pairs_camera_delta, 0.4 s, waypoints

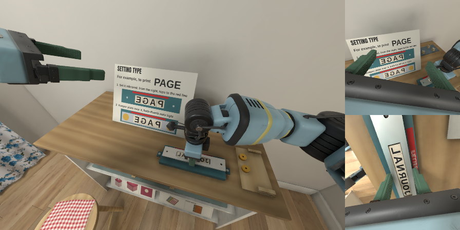R 78 157 436, 6 75 66, 26 -65 71, 43. L -198 -117 261, 58 -20 79, 73 56 -39, 110. Base. Camera 1273, 0 -75 -66

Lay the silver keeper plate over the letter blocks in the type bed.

R: position x=-2 y=+3 z=+4 rotation rx=+0.0 ry=+0.1 rz=-0.1 grip=-9 | L: position x=+0 y=+0 z=+0 | base forward=+0 left=+0 turn_left=+0.0
